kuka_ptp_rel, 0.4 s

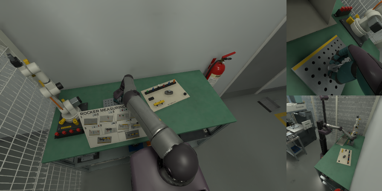R joints -21 99 -46 27 -93 -80 57, 647 221 44, 1 0 -100, -34 94 0, 16, tips 15 32 124, 24 62 125, 6 63 125, -10 43 56, -22 41 51. Torso joints 909. Base. Head -11 53. Camera 17 140 926, 59 -12 -80, -20 -98 0

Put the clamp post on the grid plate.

PTP_REL {A1 -0.84, A2 -0.83, A3 0.85, A4 3.65, A5 1.47, A6 2.65, A7 2.01}
GRIP(0.6)
